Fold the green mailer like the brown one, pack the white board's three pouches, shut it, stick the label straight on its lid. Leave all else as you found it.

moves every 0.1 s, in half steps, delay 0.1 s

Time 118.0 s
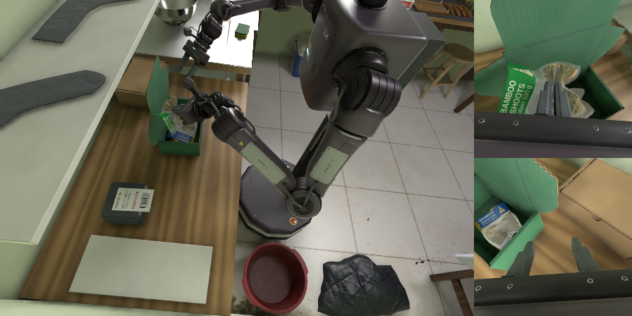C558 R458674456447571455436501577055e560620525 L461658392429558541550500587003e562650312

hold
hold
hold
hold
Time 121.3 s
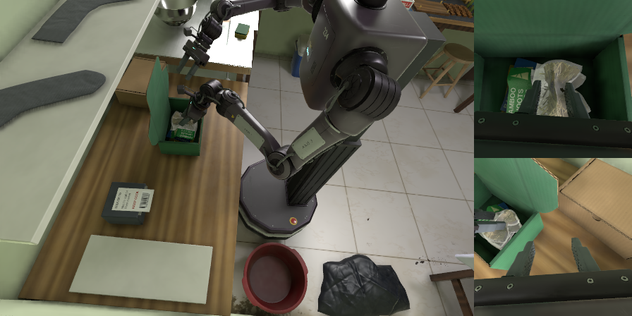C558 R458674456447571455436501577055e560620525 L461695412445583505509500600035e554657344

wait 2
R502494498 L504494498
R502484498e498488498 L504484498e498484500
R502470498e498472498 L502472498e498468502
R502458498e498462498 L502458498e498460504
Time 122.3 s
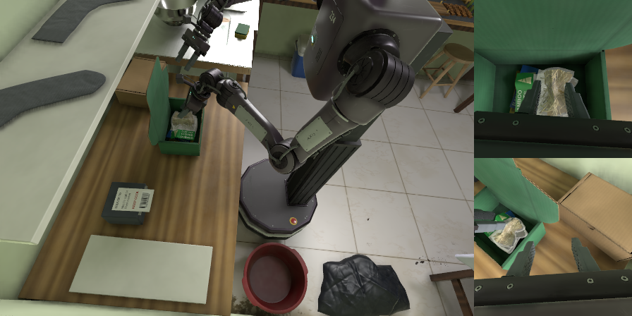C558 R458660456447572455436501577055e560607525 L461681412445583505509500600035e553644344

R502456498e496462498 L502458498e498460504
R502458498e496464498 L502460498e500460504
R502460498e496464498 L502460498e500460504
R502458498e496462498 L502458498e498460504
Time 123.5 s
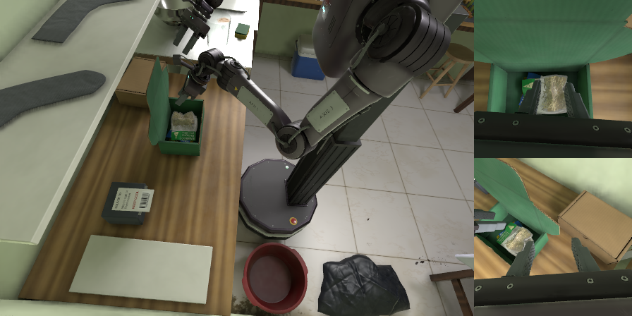C558 R458644456447571455436501577055e560589525 L461665412445583505509500600035e554626344

L504496498
hold
hold
hold
hold
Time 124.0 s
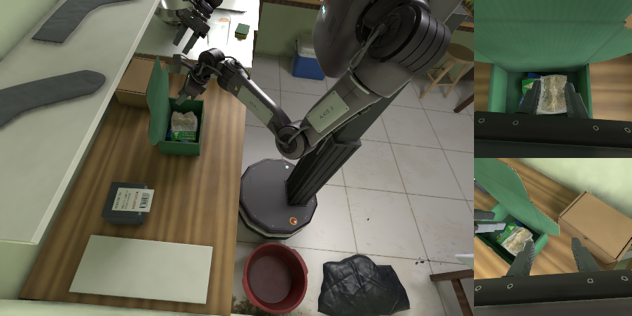C558 R458644456447572455436501577055e560589525 L461665412445583505509500600035e554626344

hold
R502498498
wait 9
R496504492 L500492474504508512520
R490512484 L498484450508518526500
R488514478 L500482440510522532500
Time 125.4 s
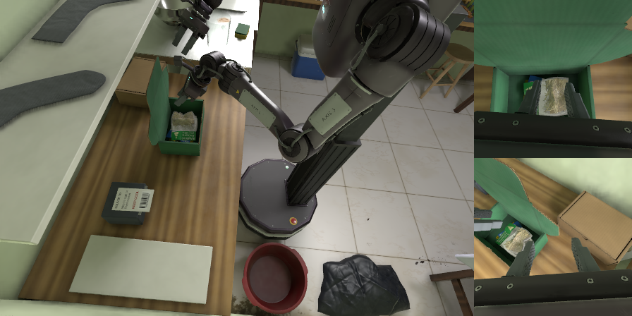C558 R456646454447572454436501577055e559591523 L460663405436576513517498598035e559627337

R488512478 L500480440510520532500
R486512482 L500480442510520530500
R486514486 L498480442510522530500e546486432
R486514486 L492482434508526528500
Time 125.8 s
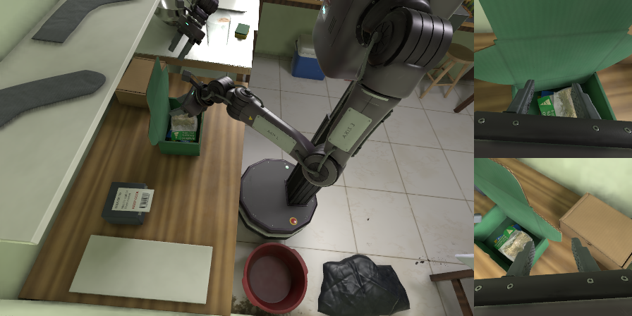C558 R453649451447571454436501577055e555594520 L460659394425560527532496595055e572626322

R486514484 L488482424506528522500
R486514480 L478484416502532512500
R488514482 L468488410498534502500
R488514484 L460494412492532492500
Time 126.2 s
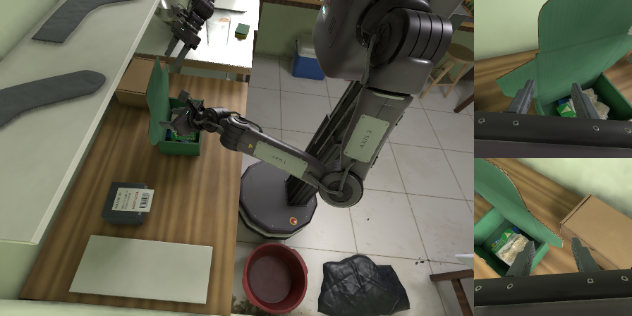C558 R450652448447572455436501577055e552597516 L455656376428552546553499585055e572618307

R488512484 L462496422490528484500
R492506492 L478496454494518488500
L494498484
L506500502
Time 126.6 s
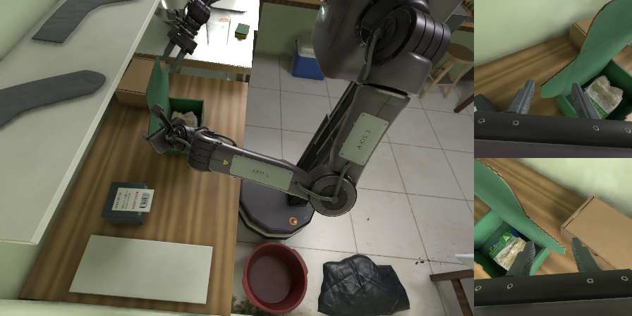C558 R447654445447572455436501577055e550599514 L448656365439559553564498577055e562613302

L506496504498500500500
hold
hold
hold
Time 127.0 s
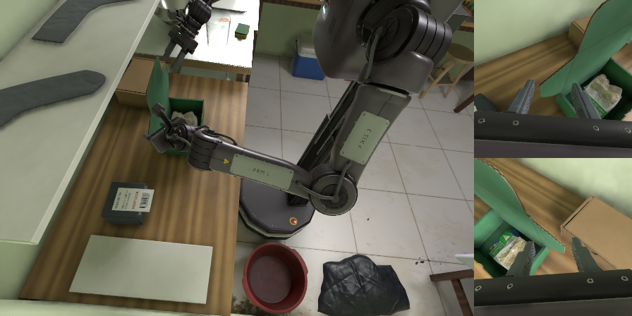C558 R448654446447572455436501577055e550599514 L449656366439560552564499577055e562613302

hold
hold
R502496500 L504498502
hold
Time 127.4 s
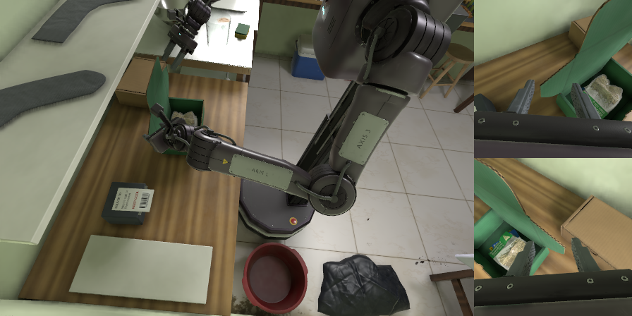C558 R447654445447572455436501577055e550599514 L449656366439560552564499577055e562613302

hold
hold
R492516486 L488514514
R484532474 L476526526
R480538468 L472532532
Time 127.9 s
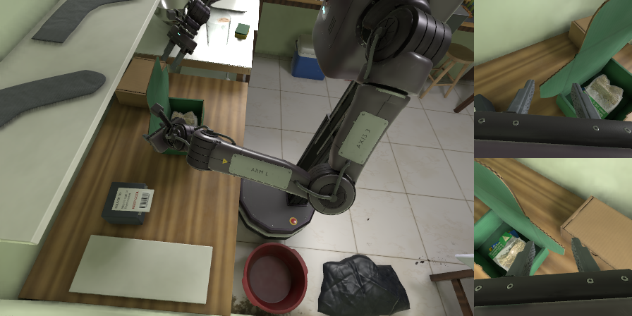C558 R446656443447571455436501577055e548601511 L447658368439560552564499577055e559614306

R482536470 L476530530
R490528472 L484524528
R496518476500502502500 L494514524500496500500
R504508488500516502500 L504506514500484500500
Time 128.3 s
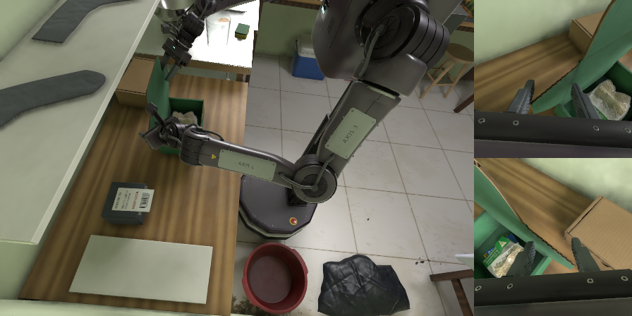C558 R442664437447571455436501577055e545604505 L441664374439560552564499577055e555616311

R512506496500530500500 L512504506500470500500
R514502502500538498500 L514500502500462500500
R510500502500540500500 L512498500500462500500
R508500502500540502500 L510498500500462500500
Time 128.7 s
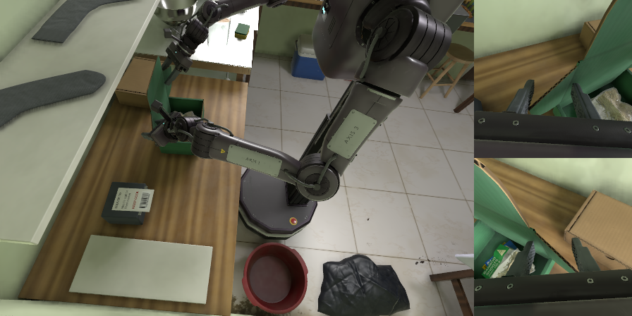C558 R444665437438572468454500589055e549608504 L443665375429560537545499589055e562621314

R510500502500540500500e506516486 L510498502500460502500e514516524
R512500500500540500500 L512498504500460502500
R510500498500538500500 L512498504500462500500
R512500496500536500500 L514498506500466500500
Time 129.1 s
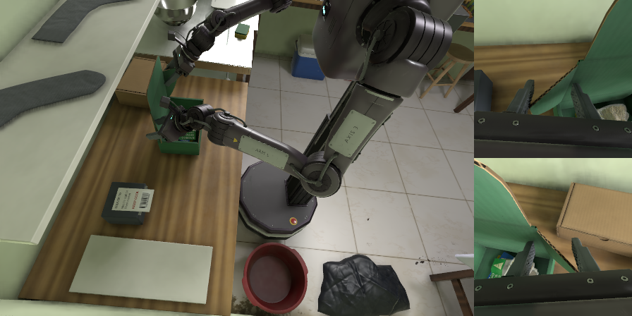C558 R445665437432572487481500598055e551612501 L445665374421560514518500598055e565624320

R516498492500532500500 L516498512500470500500
R522498480498520500500 L522498524500482500500
R528498468498508502460 L528498532500492500460
R528498478500504502460 L526496522500496500460
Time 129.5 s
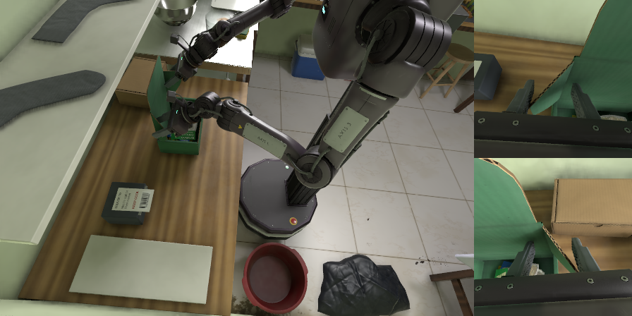C558 R448665434430572500500500600055e550614498 L448665378420560500500500600055e564626324

R522498492500504500460 L520496510500494500460
R512498498500504500500 L512496502
R506498498500502500460 L506498502500498502460
R502500498500500500463 L502498500500500500467
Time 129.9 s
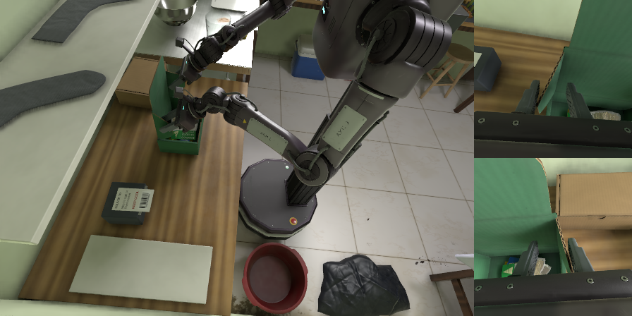C558 R452664432430572502502500600029e550614498 L452665380420560498497500600025e564626325

hold
hold
hold
hold
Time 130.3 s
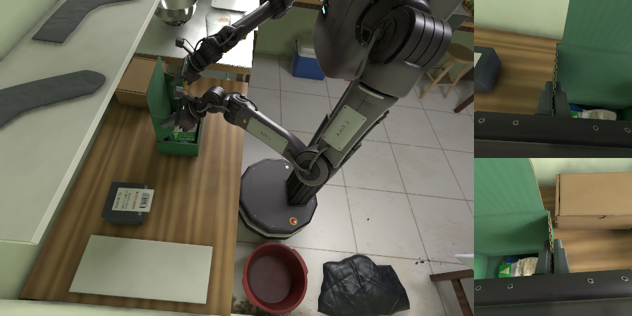C558 R452665432430572502502500600002e550614498 L452665380420560498497500600002e564626325

R502498500
hold
hold
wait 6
R512502498500500514500 L512504500500500514500
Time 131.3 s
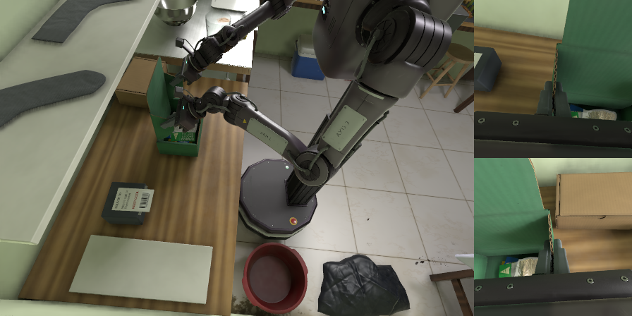C558 R452665432430572501502500600002e550614498 L452665380420560498498500600002e564626325

R520508496500500526500 L520512500500500528500
R526514498500500530500 L526516500500500532500
R524514498500500528500e476486496 L524516500500500530500
R522516498500500528500 L522518500500500528500
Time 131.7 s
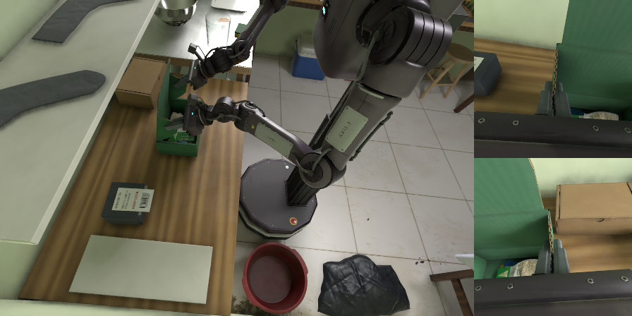C558 R457667432414552502502500600002e546608501 L456668380407538498498499600002e568626324

R522518498500500528500 L522518500500500528500
R522518498500500528500 L522520498502500528500e506508518
R520518498500500526522 L520518500502498524500e502508522
R512512500500500514500 L512512500500500514500
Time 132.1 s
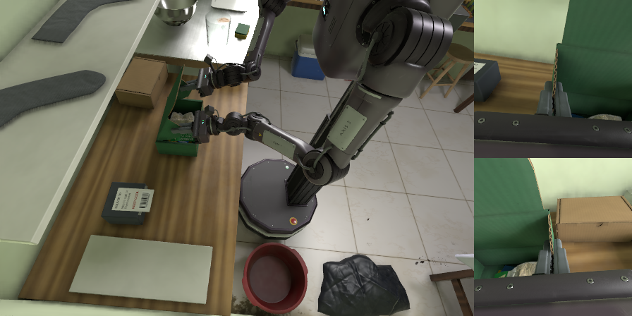C558 R460670431406533502502500600002e545612495 L460671380402518499498497600002e571628327

R506504500 L506506500500500502500
hold
hold
hold
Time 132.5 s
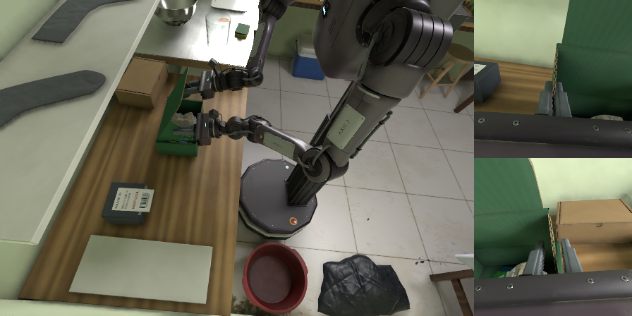C558 R461671432405532502502500600024e545613494 L460671380401516499498497600002e571628328

R508496500500500500535
R540480500500498500500
R568462502502492498500e510484536
R556448508508480498500e504460560
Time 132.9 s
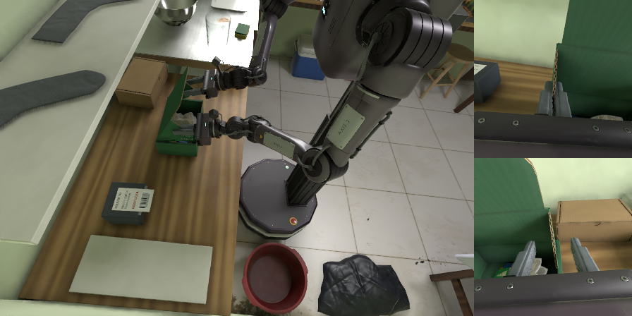C558 R469667432406533500500499600059e547611498 L460671380401516499498497600002e571628328

R524440512512472498500e500438578
R508438514512468496500e504422584
R504438514512466496500
R504438514512464496500 L502502500
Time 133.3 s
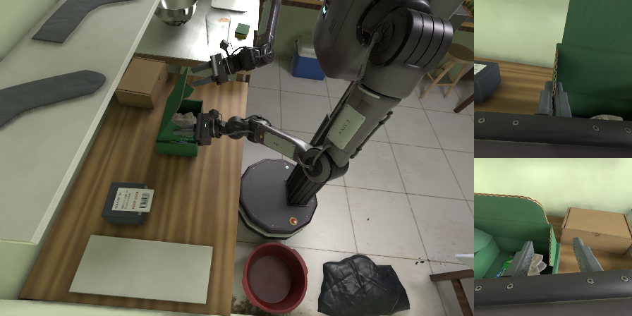C558 R472654435409537481477491597059e549596515 L460671380401516498498497600002e571628328

R504440512510464494500
R502442508512466494500
R498444500512466496500
R490448490512466496500
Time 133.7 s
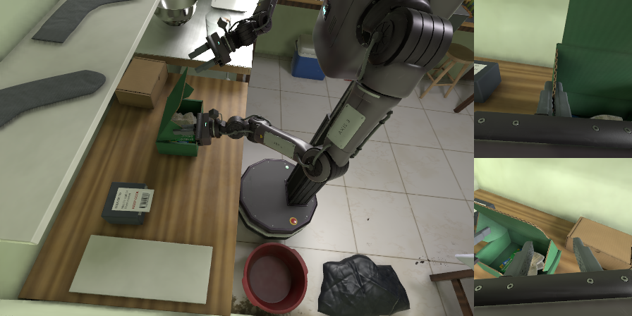C558 R472641436418543462452484586059e556579527 L460671380401516498498497600002e571628328

R484454480512466494500
R476458466512466494500
R468462456512466494500
R464464448512466494500
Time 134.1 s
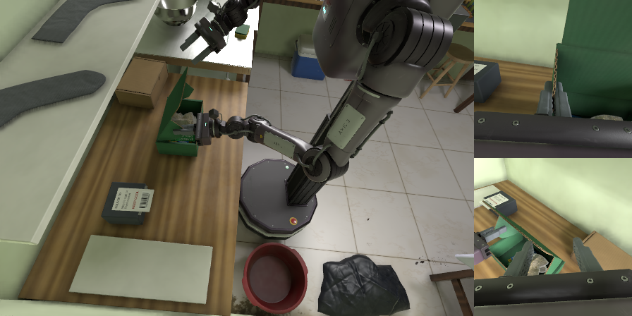C558 R467632430431550447431479569059e553572528 L460671380401516498498497600002e571628328

R464466446514466494500e436480470
R466466446514466494500
R468472446512466494500
R472492448512466494500
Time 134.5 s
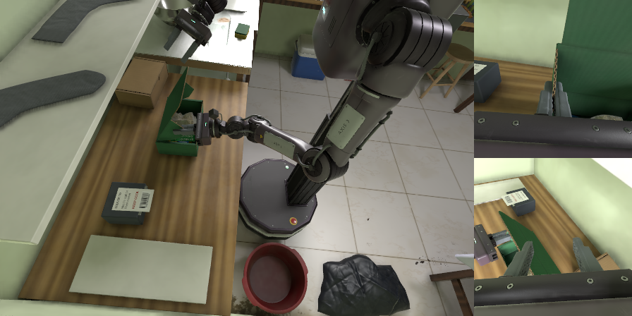C558 R458625419449558436415477547059e539568521 L460671380401516498498497600002e571628328

R478516450512466496500
R486542452512466496500
R492558456512470496500
R498540474506482498500
